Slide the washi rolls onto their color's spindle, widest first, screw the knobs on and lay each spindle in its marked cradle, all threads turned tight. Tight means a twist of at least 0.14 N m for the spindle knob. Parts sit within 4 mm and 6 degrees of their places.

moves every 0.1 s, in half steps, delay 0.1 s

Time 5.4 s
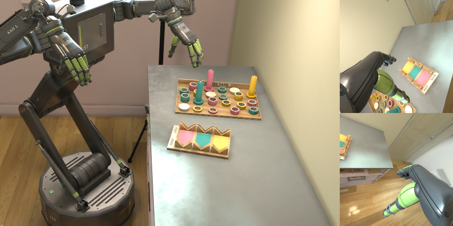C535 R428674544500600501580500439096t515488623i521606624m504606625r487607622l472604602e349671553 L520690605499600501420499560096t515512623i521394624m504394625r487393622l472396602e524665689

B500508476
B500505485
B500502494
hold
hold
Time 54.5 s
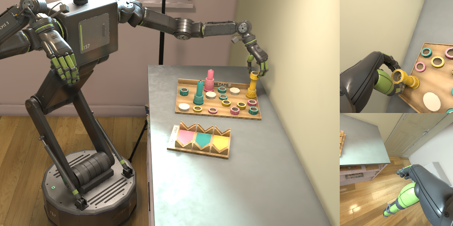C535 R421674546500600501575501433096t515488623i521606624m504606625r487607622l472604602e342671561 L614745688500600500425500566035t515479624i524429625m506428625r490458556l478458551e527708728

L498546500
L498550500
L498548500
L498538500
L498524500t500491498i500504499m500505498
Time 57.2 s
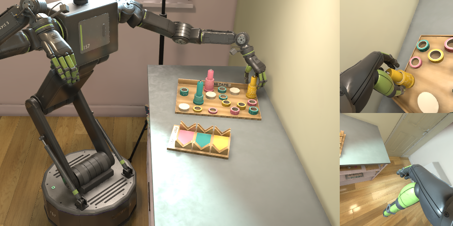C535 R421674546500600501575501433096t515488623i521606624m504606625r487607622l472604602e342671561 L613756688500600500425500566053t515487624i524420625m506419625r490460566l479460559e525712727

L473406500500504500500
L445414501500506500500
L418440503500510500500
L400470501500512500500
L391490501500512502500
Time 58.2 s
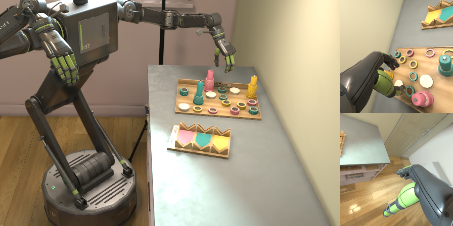C535 R421674546500600501575501433096t515488623i521606624m504606625r487607622l472604602e342671561 L568738688501600501439500579053t515487624i524420625m506419625r490460566l479460559e507711762

L389506499499514502500
L391506501500514502500
L394512502500512502500
L402532501500512502500
L414554500500510502500
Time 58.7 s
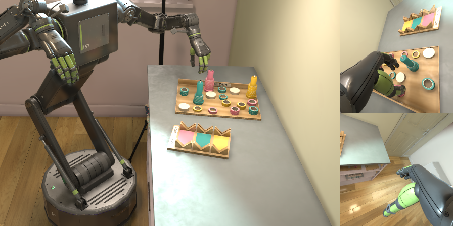C535 R421674546500600501575501433096t515488623i521606624m504606625r487607622l472604602e342671561 L542741688501600500448501585053t515487624i524420625m506419625r490460566l479460559e494719767

L441578502500508502500
L467592501
L488582501
L498560500
L502530500
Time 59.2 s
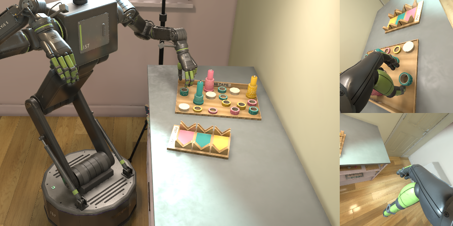C535 R421674546500600500575500433096t515488623i521606624m504606625r487607622l472604602e342671561 L530761688500600500452500588053t515487624i524420625m506419625r490460566l479460559e478729769

L500508500
L500500500
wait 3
L502500500
L504500501
hold
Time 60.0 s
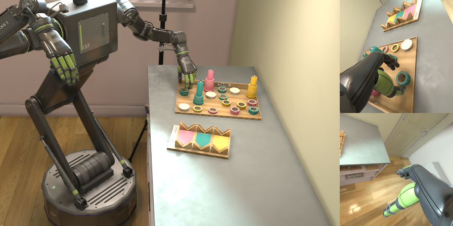C535 R421674546500600500575500433096t515488623i521606624m504606625r487607622l472604602e342671561 L530764688500600500452500588053t515487624i524420625m506419625r490460566l479460559e477730768

hold
hold
L498510500
L498520499
L500526498
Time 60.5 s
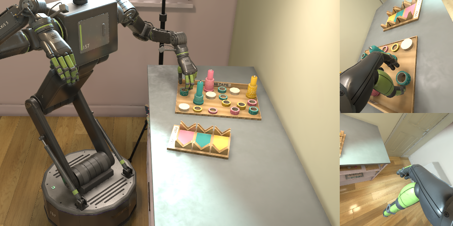C535 R421674546500600500575500433096t515488623i521606624m504606625r487607622l472604602e342671561 L530766688500600500452499588053t515487624i524420625m506419625r490460566l479460559e476731768

L500524500t500494500i500506500m500506500
L500518500t500497500i500501500m500501500
L500512502t501493500i500503500m500503500r500500499l500500499
L502506500t500496500i500505500m500505500r500500501l500501501
Lt500496500i500505500m500505500
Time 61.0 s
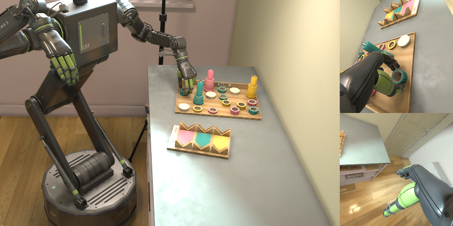C535 R421674546500600500575500433096t515488623i521606624m504606625r487607622l472604602e342671561 L530771688500600500452500588044t515482624i524423625m506423625r490460565l479460559e474732768

Lt500496500i500505500m500505500r500500501
Lt499500500i499500500m500501500
Lt500495499i500502500m500503499r500500499l501499499
Lt501491498i499504499m500505498r500500497l501500497
Lt501488498i500505499m500506498l501500497
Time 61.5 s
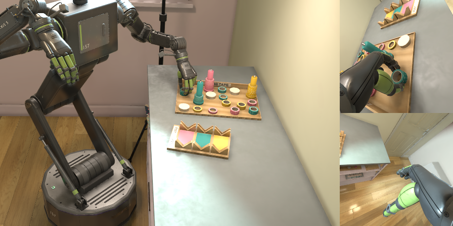C535 R421674546500600500575500433096t515488623i521606624m504606625r487607622l472604602e342671561 L530771688500600500452500588036t515479624i524428625m506427625r490460566l479461559e474732768

Lr500500497l501500497
L500496500t500488498i500506499m500507498r500500497l501500497
L500478500m500508498r500500497
L500456500i499506499r500500497l500500498e511492502
L502428500r500500497l500500498e523486503
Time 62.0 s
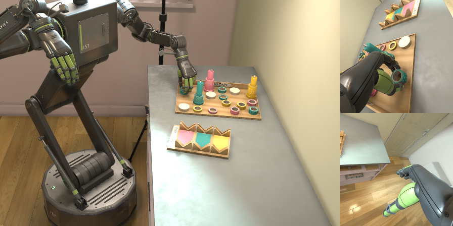C535 R421674546500600500575500433096t515488623i521606624m504606625r487607622l472604602e342671561 L530768688500600500452500588033t515478624i524430625m506428625r490460561l479461555e475732768

L505408495
L515404486500496500500r500499497l500499498
L529408475500492500500
L542418459500490500500t500490498i500504499m500506499
L552432449500488500500t500492498i500503499m500505499r500499499l500499499
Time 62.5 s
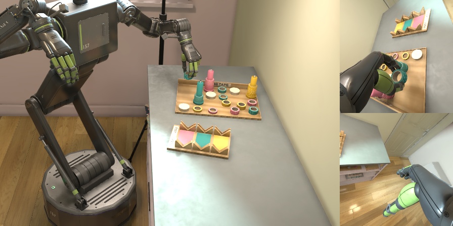C535 R421674546500600500575500433096t515488623i521606624m504606625r487607622l472604602e342671561 L536742682500600500448500585033t515478624i524430625m506428625r490459557l479460552e494722765

L555446446498486500500i500503500
L556456450498486500500t500491499r500499499l500499499
L548474458500488500500t500489498m500506498r499499499e555466464
L534498469500492500500t500488498i499505499e530492470
L516510482498496499500m500507498r500498499l500499500
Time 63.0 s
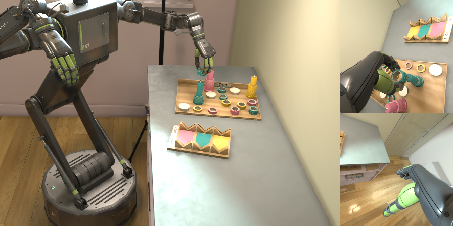C535 R421674546500600500575501433096t515488623i521606624m504606625r487607622l472604602e342671561 L549734670499600501439499579034t515478624i524430625m506428625r490458556l478459551e512712756

L504506493498498499500
Lt501488498
hold
hold
Lt501491498i500503499m500505499
Lt500493499i500502500m500504499
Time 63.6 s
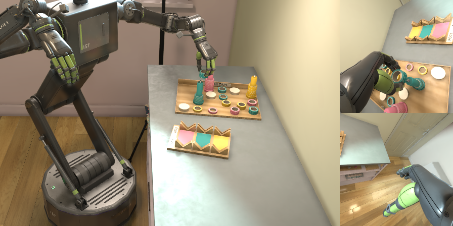C535 R421674546500600501575501433096t515488623i521606624m504606625r487607622l472604602e342671561 L550735669500600500438500578033t515478624i524430625m506428625r490457556l478458551e512713755

L499498502t500494499r499500501l501501501
Lt500493499
Li499503499r500501501
hold
Lt500494499i499502499
